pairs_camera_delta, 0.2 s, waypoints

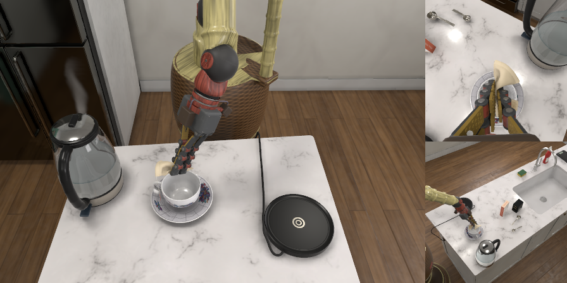R -86 63 847, -36 84 41, -63 -54 56, 2. Camera 788, 0 -71 -71

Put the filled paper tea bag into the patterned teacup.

position x=+0 y=+6 z=+5 grip=-2
